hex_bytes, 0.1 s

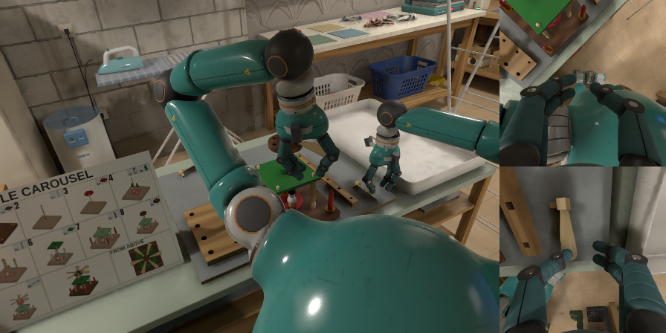R 334 623 788, 0 100 0, 92 0 40, 30, tips 0 -24 146, 12 23 147, -12 23 147. L 88 370 534, 17 98 13, 93 -12 -34, 21, tips 0 19 145, 12 -18 146, -12 -19 147. Base. Camera 671, -4 55 83, 100 8 0

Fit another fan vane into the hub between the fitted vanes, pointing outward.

7F47CE821800800800C43800800800800800800800800800800800800800800800D5A800800800800800800800800800800800800
